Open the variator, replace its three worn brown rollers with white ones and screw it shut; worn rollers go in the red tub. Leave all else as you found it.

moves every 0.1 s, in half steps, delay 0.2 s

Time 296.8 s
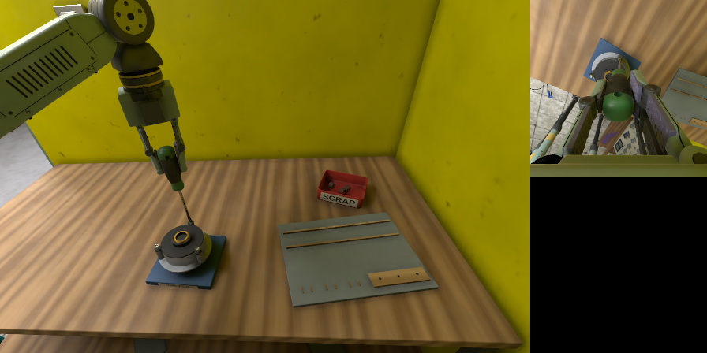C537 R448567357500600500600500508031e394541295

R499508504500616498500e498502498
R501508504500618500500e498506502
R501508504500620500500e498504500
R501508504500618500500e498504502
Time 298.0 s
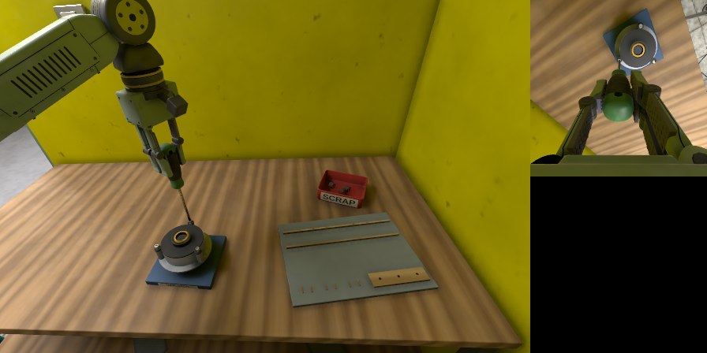C537 R449567358500600500425500434031e395542295

R502504500500608500500e498498498
R502498500500570500500
R500492500500520500500
R498492502500458498500e503480490
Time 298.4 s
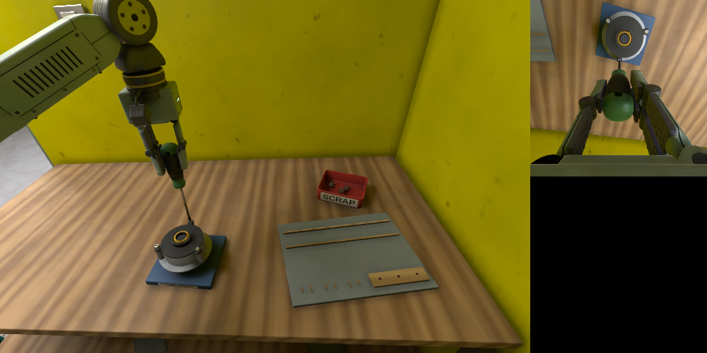C537 R449567358500600500400500499031e395541295

R498494502500408498500
R498496500500386500500e502478488
R498498500500384500500
R498500500500386500500
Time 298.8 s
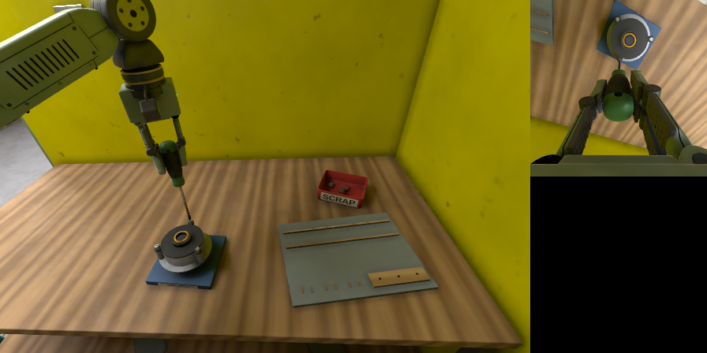C537 R449566359500600500421500438031e396537293

R496500499500386500500
R498500498500384500500e499490490
R498498498500384500500
R498500498500384500500e498502498
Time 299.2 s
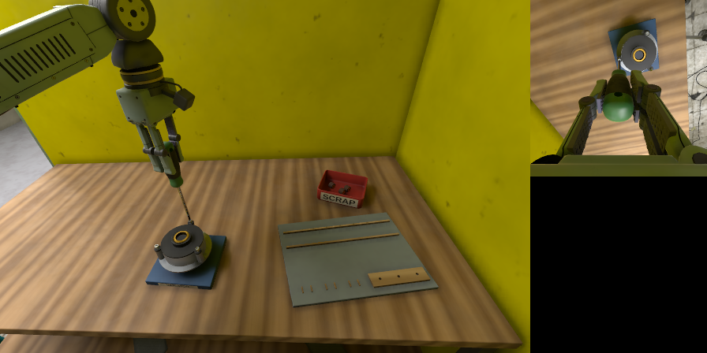C537 R448566358500600500495500400031e396532290

R497498496500384500500e496504501
R500500498500384500500e496506501
R502500498500384500500e499498496
R502500498500384500500e498500498
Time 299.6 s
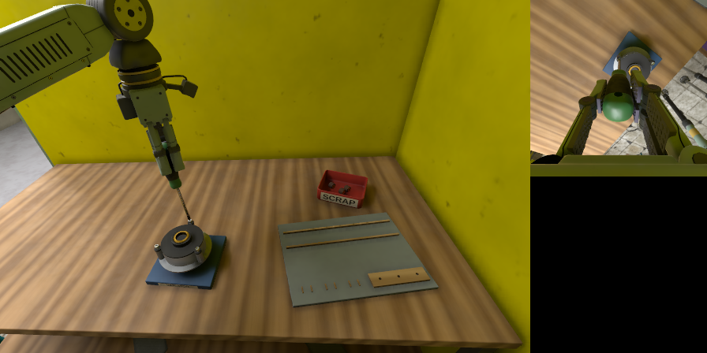C537 R448566358500600500565500424031e396532290

R502498498500386500500e496504501
R502500498500384500500e498500498
R502502498500384500500e500500498
R502500498500386500500e502496498
